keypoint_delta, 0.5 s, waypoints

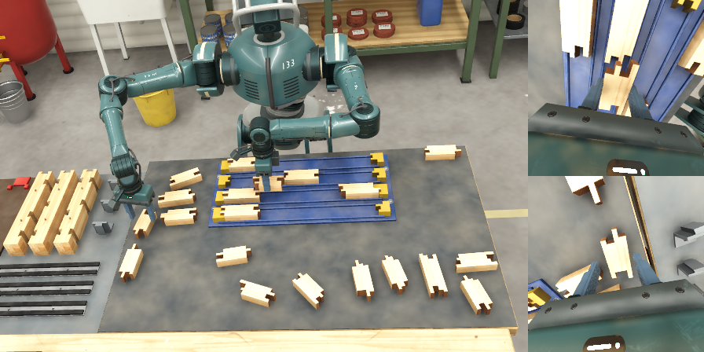R -535 1278 1241, 0 100 -1, -97 0 24, 59. L -140 1254 1322, -1 100 0, 5 0 100, 43. Base. Camera 1332, -8 68 73, 99 12 0

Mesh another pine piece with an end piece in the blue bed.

R500500500 L500506499499500489500500508 B500500500
